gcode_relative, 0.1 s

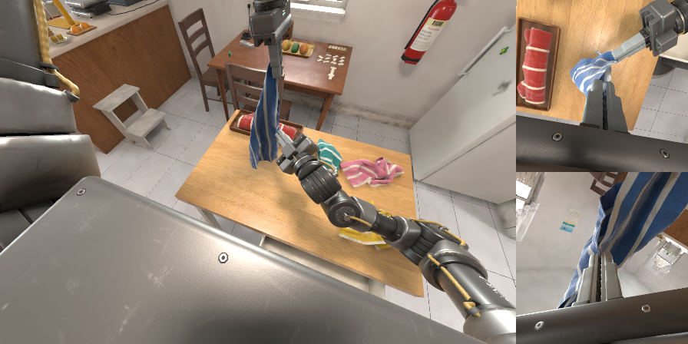R 504 104 1123, 70 70 -11, -55 44 -71, 2. L 542 144 1293, 0 -21 -98, -100 -1 0, 2. Base. Camera 115 26 1519, 50 20 -84, 37 -93 0

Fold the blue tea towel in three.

T1 G91 G1 X0.0 Y0.0 Z0.0 A0.0 B0.0 C0.0 S0.2
T2 G91 G1 X0.0 Y0.0 Z0.0 A0.0 B0.0 C0.0 S1.7
